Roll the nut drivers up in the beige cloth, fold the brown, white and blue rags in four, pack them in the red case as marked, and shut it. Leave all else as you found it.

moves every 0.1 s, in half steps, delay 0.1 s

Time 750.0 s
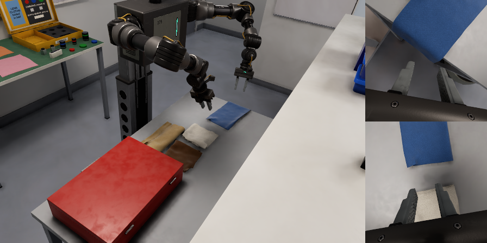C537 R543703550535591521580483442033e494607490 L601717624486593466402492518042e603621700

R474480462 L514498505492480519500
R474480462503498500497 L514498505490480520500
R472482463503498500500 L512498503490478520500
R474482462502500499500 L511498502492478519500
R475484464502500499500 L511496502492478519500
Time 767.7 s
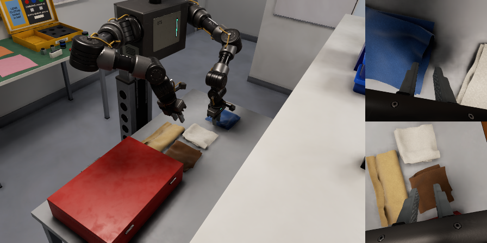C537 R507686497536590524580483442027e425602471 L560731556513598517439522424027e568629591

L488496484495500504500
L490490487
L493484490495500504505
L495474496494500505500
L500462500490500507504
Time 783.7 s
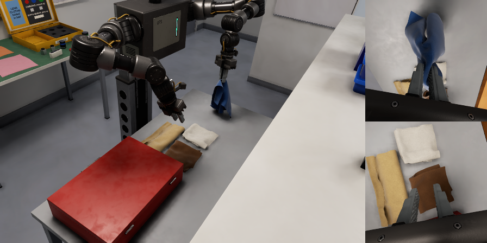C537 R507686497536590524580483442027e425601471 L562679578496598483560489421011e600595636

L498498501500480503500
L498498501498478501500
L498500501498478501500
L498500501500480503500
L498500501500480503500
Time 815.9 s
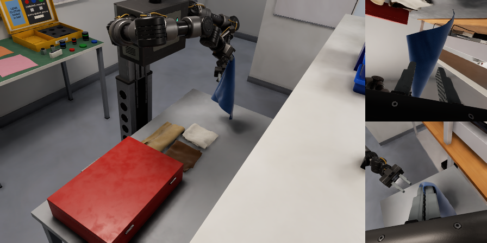C537 R565637559558564550566500425002e477585485 L570692600489509401599500489036e587648719

hold
hold
hold
hold
hold
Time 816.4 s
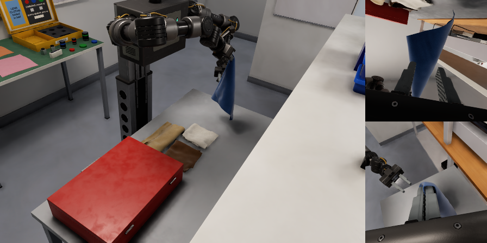C537 R565637559558564550566500425002e477585485 L570692600489509401599500489036e587648719

R500498500490492500500
R500496500483484500500
R500494500476478501500 L500500500
R500494500476478501500
R499494498474478499500
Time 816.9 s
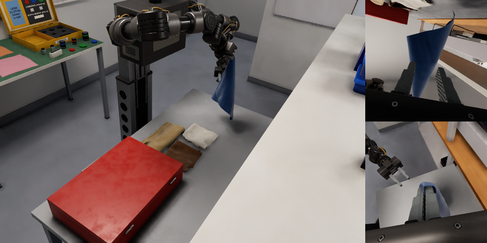C537 R565637559552570548574491433002e479581487 L570692600489509401599500489036e587648719

R499494498476478501500
R500492497476478501500
R500492497476478501500e512458533
R502492499476480498500
R502492499476480498500
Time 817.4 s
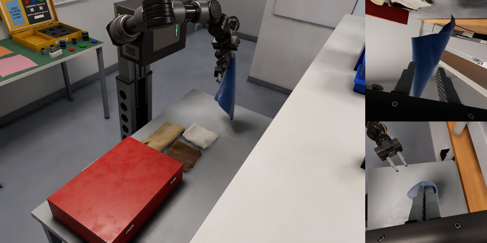C537 R565635559544579542584480450002e482572494 L570692600489509401599500489036e587648719

R500494497476478501500
R499494496476478501500
R499496496476478501500
R500496497476478498500
R500498497479476496500
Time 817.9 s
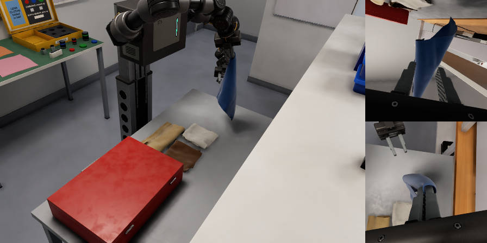C537 R565633558537588531592471474002e485563503 L570692600489509401599500489036e587648719

R499498498482474493500
R499498498484472492500
R500498497484472492500
R500500497484472492500e499484516
R500498497484472492500
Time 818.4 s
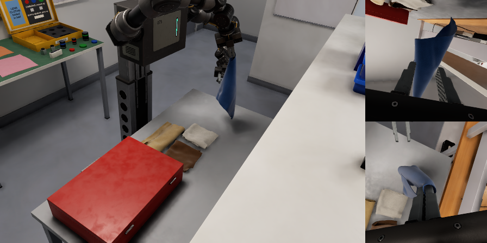C537 R565633557535590526593463501002e486559508 L569692600489509401599500489036e587648719

R499498498484472492500
R499498498485472494500
R499498498485472494500
R500498497484472492500
R499500498484472492500
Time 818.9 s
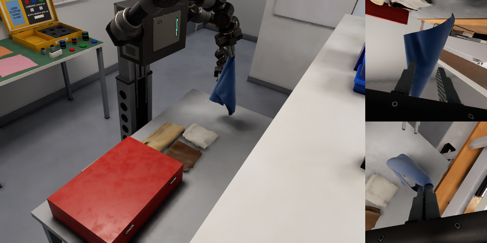C537 R565633557535591522587460529002e486556511 L570692600489509401599500489036e587648719

R499500498484472492500
R499500498486472491500
R500498497487472492500e495486514
R500498497485472494500
R500498500484472492500
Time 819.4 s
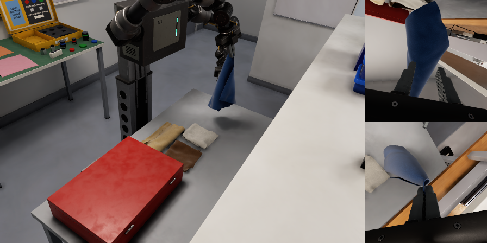C537 R565633556536591519575459552002e486553514 L570692600489509401599500489036e587648719

R500500500484472492500
R499500498484472492500
R500500497484472492500
R500500497484472492500
R502498499485470494500
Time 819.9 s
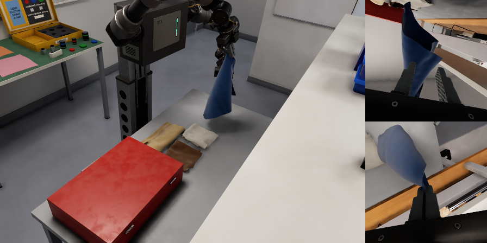C537 R566633556538591515554465576002e485551516 L570692600489509401599500489036e587648719

R500498500485468494500
R500500500485468494500
R499500498485468494500
R500500497485468494500
R502500499485470494500
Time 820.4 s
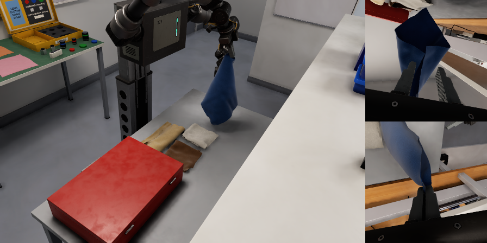C537 R566633556540591514529474592002e484549518 L570692600489509401599500489036e587648719

R500500500489482496500e500490513
hold
hold
hold
hold
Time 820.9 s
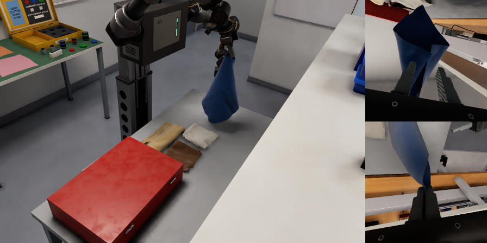C537 R566633556540591512518479596002e484548520 L570692600489509401599500489036e587648719

R502500499494486499500
R502500499488474497500
R500498500485468494500
R500498500484468492500
R500500500484468492500
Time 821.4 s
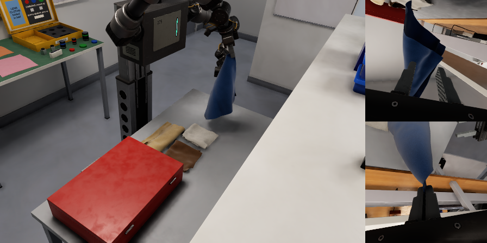C537 R566633556541591512500486599002e484547520 L570692600489509401599500489036e587648719

R502500499485468494500
R502500499485468494500
R502500499484468495500e497492512
R500500500484468495500
R500498500485468494500
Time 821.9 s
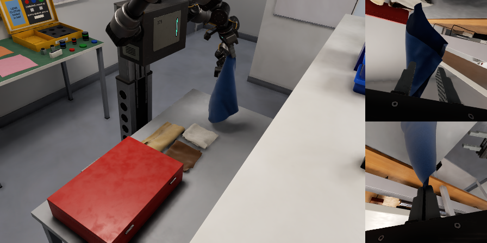C537 R567633555542590511472501596002e483546522 L570692600489509401599500489036e587648719

R500498500485470494500
R500500497484470492500
R502500499482470493500
R500500500482470493500
R500500500481470492500
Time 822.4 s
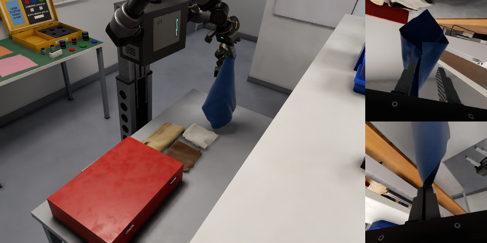C537 R567633555545589511450515585002e483545524 L570692600489509401599500489036e587648719

R502500499481470492500e495490514
R502500499481470492500
R501500502481470492500
R501500502482470489500e499500496
R503500500483472490500e501508484
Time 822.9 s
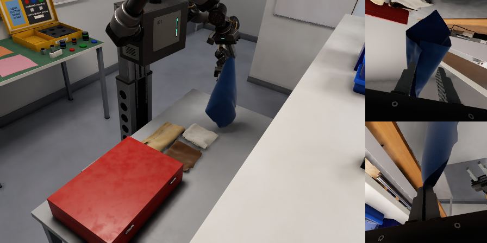C537 R567633555549587508430534563002e482543527 L570692600489509401599500489036e587648719

R502500499481472492500
R502502499481470492500
R501500502481470492500
R502500503481472492500
R501500502481472492500
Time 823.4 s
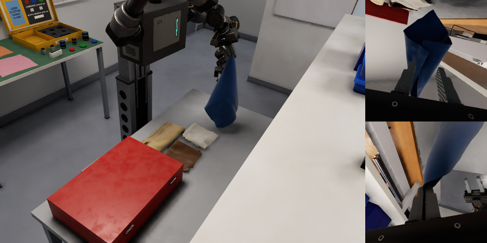C537 R568633555553584508421547540002e482543525 L570692600489509401599500489036e587648719

R503502500481470492500
R502502499481470492500
R502502499482472489500
R503500500488480481500e496510478
R504500502495490474500e497522460
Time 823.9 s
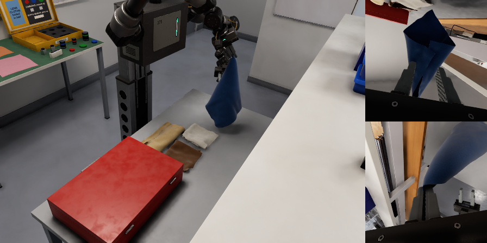C537 R569633556559580508419559508002e482543525 L570692600489509401599500489036e587648719

R503502500498494467500
R503504498498496467500
R504504499498496467500
R504502502498496467500
R501504502498494467500
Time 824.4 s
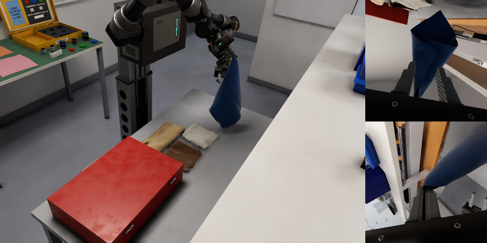C537 R570634556578561510438579502002e482549516 L569692600489509401599500489036e587648719

R501504502498494467500
R502504499498496467500
R500502500498496467500
R501500502499494466500
R501498502499494468500
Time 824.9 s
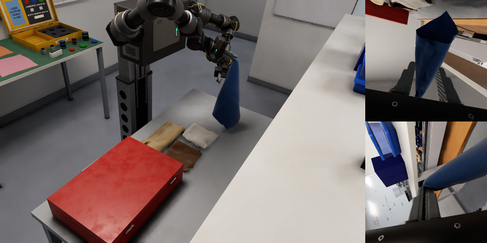C537 R570635556592537512463593498002e485562504 L570692600489509401599500489036e587648719

R501498494499498478500
hold
hold
hold
hold
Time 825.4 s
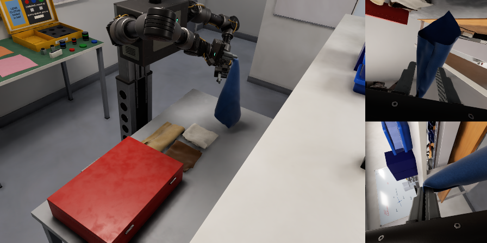C537 R570635556596526513475597497002e484580491 L569692600489509401599500489036e587648719

hold
hold
R499500498
hold
hold
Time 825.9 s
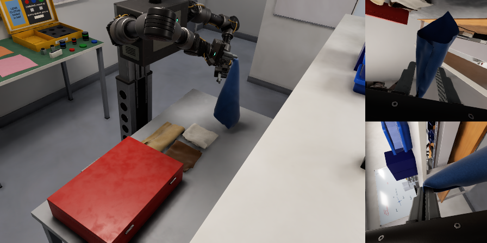C537 R570635556596526513474597497002e484580491 L569692600489509401599500489036e587648719

R500500500
hold
hold
hold
hold
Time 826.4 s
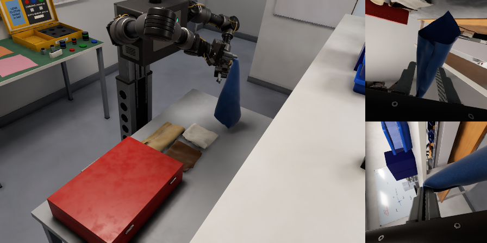C537 R570635556596526514474597497002e484580491 L570692600489509401599500489036e587648719

hold
hold
hold
hold
hold
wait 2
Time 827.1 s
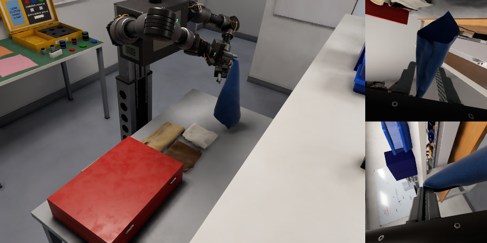C537 R570635556596526513474597497002e484580491 L570692600489509401599500489036e587648719

hold
hold
hold
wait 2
L495502486499496498503
L490502473499492498504
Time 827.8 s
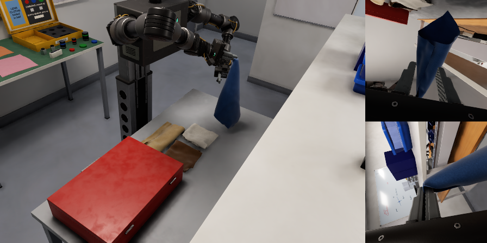C537 R570635556596526513474597497002e484580491 L570692600489509401599500489036e587648719

L484504462500490500500
L484504455500492500505
L483506450500492500500
L484506449500492500500
L484504449500490500500
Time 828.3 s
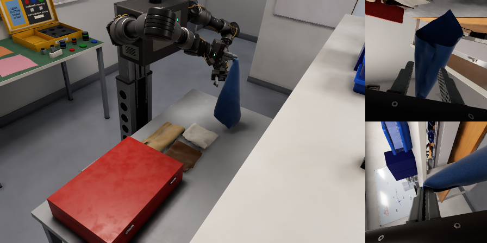C537 R570635556596526513474597497002e484580491 L566693592495508400600500495043e587657711

L486504448500490500504e500542447
L490506450499492498500e500538447
L494504452497492500503
L497504460498490501500
L501504464500492500500
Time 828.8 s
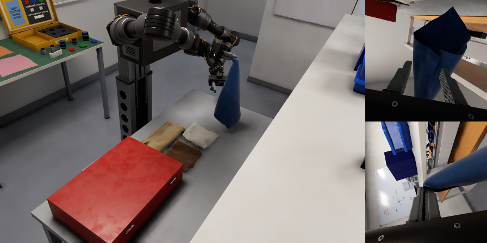C537 R570635556596526513474597497002e484580491 L563694577503507400600499503050e587667699

L506502471
L510500473500498500500
L515500476
L518500477
L520500480
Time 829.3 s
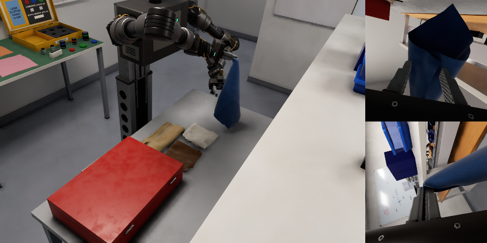C537 R570635556596526513474597497002e484580491 L565695570507507400600500507050e587671692

L520500483
L521500484
L519500486
L516500488
L511500492
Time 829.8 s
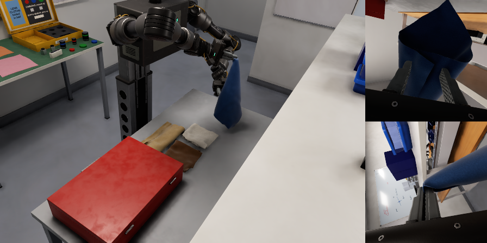C537 R570635556596526513474597497002e484580491 L570695565507507400600500507050e589670688

L506500495
hold
hold
hold
hold
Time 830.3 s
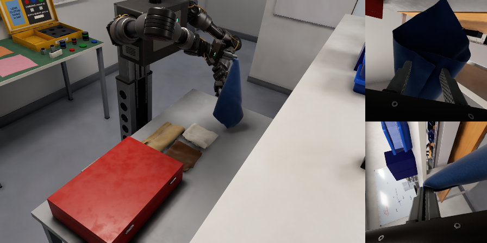C537 R570635556596526513474597497002e484580491 L572695564507507401600500507050e589670688

hold
hold
hold
hold
hold
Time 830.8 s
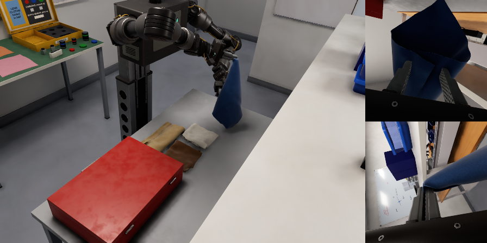C537 R570635556596526513474597497002e484580491 L572695564507507401600500507050e589670688

hold
hold
hold
hold
hold
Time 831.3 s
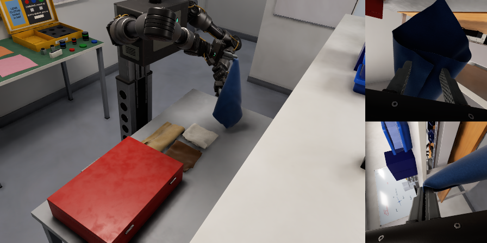C537 R570635556596526513474597497002e484580491 L572695564507507401600500507050e589670688

hold
hold
hold
hold
hold
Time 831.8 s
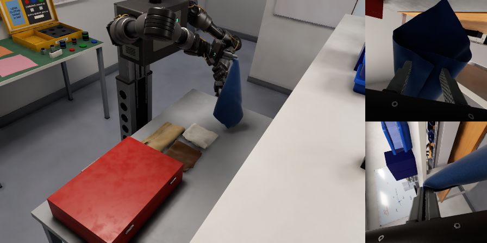C537 R570635556596526513474597497002e484580491 L572695564507507401600500507050e589670688

hold
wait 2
L499498498500506500500e510486497
L499500498500514500500
L499500498500516500500
L500502500500516500497
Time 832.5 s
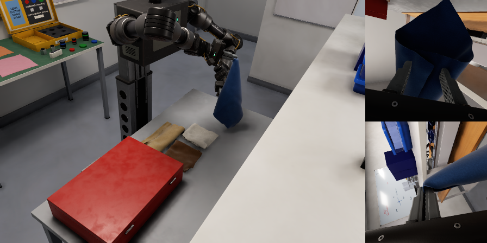C537 R570635556596526513474597497002e484580491 L572695564501507400600500501050e591667687

L499500498500518500500
L500500497500518500500
L498500497500518500500
L498500497500518500500
L496500495502520499500
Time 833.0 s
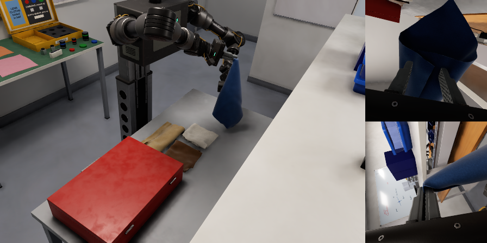C537 R570635556596526513474597497002e484580491 L571695563486507401599500486047e594663687

L495500494502520499497
L492500493500520500500
L492500493500520500500
L492500493500520500500
L492500493500520500500
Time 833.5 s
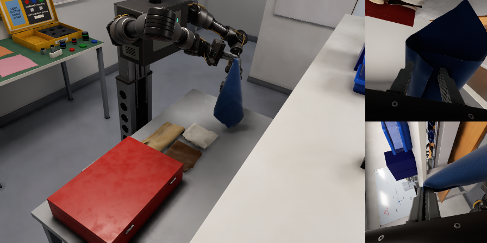C537 R570635556596526513474597497002e484580491 L570695561469507405595499469044e596659683

L494502495500520500500
L495500496500518500497
L497500500500512500500
hold
hold
